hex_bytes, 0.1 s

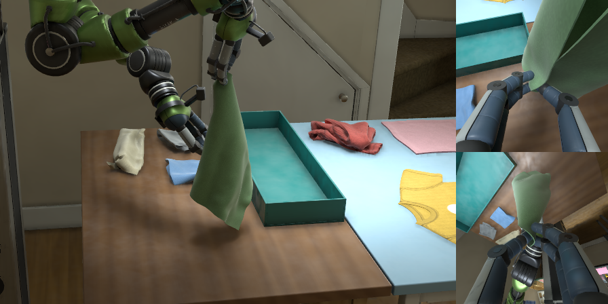R 2 422 1381, -20 96 19, -45 8 -89, 0, tips 0 -4 146, 12 8 148, -12 4 147. L -20 615 1431, 65 76 -4, -13 6 -99, 0, tips 0 7 146, 12 -5 147, -12 -5 148. Base. Camera 788, 1 39 92, 100 -4 0

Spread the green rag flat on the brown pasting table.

8087FE7FC7F484D790FFF80080080080080080080080080080C7D97E97FB7FF82CFFF800800800800800800800800800800800800
